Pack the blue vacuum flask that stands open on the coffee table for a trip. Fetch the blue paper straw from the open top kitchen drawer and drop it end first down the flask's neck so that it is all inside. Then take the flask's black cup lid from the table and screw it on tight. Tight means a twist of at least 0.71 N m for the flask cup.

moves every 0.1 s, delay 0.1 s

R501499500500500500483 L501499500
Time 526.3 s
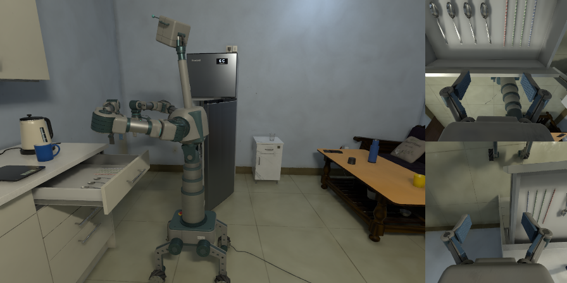C515 R366584634499600500492499400096e401540706 L359578562500600499508501600096e384534487

R500501496
R499504491500499500468
R497511483500498500500
R495517473500497500480
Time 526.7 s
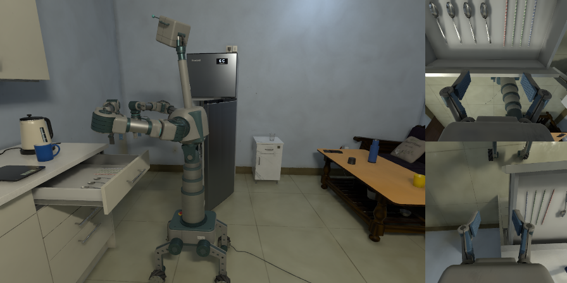C515 R365585631500600499493499400061e400540704 L359578562500600499508501600096e384534487

R493522466500497500500
R491525462500497501480
R491526461500496501500
R492527462500496500494
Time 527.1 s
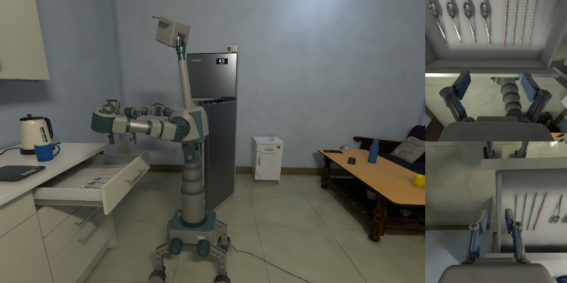C515 R362596616500600500498500400033e391544693 L359578562500600499508501600096e384534487

R493528467500497500500e484512470
R495530474500498501496
R497531481
R499532489499499501500
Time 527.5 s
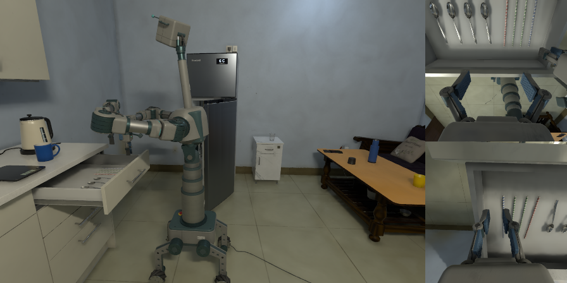C515 R359609603500600501502501400026e384550680 L359578562500600499508501600096e384534487

R499531494
R500529495
R500522496
R500514498
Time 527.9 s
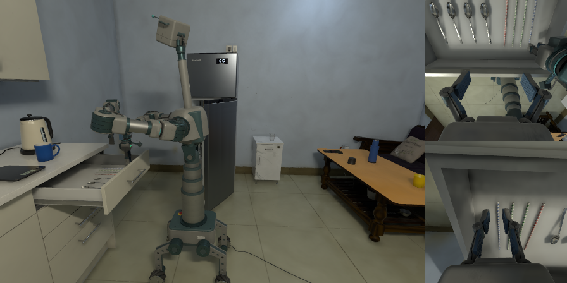C515 R358623599500600500503500400026e382558676 L359578562500600499508501600096e384534487

R501507499
R501502501
hold
hold
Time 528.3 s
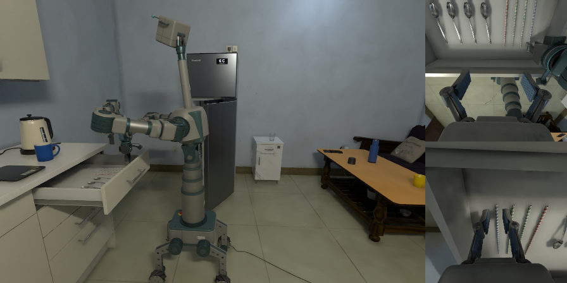C515 R358626599500600500503500400026e382560675 L359578562500600499508501600096e384534487

hold
hold
hold
R502497501
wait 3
